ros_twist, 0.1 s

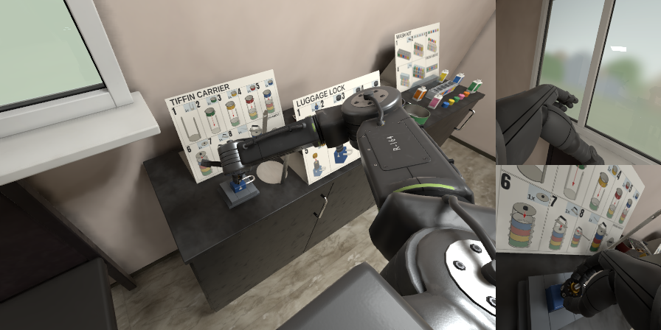R 540 -268 85, 3 5 -100, 70 -72 -1, 25, tips 13 20 104, 21 58 105, 5 57 105, -9 36 47, -18 35 43. L 339 359 638, 80 -39 -46, -57 -75 -34, 81, tips 13 10 103, 18 -89 104, 3 -89 105, -11 -90 102, -24 -88 86. Base. Head -32 46. Camera 121 -42 633, 59 -37 -72, -53 -85 0

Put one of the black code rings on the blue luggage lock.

right_twist: {linear: {x: -0.003, y: 0.001, z: -0.024}, angular: {x: 0.00, y: 0.00, z: 0.00}}
right_gripper: {position: 0.010}
right_thumb: {thumb_x: 0.000, thumb_y: 0.000, thumb_z: 0.000}
right_index: {index_x: 0.000, index_y: 0.000, index_z: 0.000}
right_middle: {middle_x: 0.000, middle_y: 0.000, middle_z: 0.000}
right_ring: {ring_x: 0.000, ring_y: 0.000, ring_z: 0.000}
right_little: {little_x: 0.000, little_y: 0.000, little_z: 0.000}
left_twist: {linear: {x: 0.000, y: 0.000, z: 0.000}, angular: {x: 0.00, y: 0.00, z: 0.00}}
left_gripper: {position: 0.081}
left_thumb: {thumb_x: 0.000, thumb_y: 0.000, thumb_z: 0.000}
left_index: {index_x: 0.000, index_y: 0.000, index_z: 0.000}
left_middle: {middle_x: 0.000, middle_y: 0.000, middle_z: 0.000}
left_ring: {ring_x: 0.000, ring_y: 0.000, ring_z: 0.000}
left_little: {little_x: 0.000, little_y: 0.000, little_z: 0.000}
cmd_vel: {linear: {x: 0.000, y: 0.000}, angular: {z: 0.00}}
head: {pan: 0.00, tilt: 0.00}
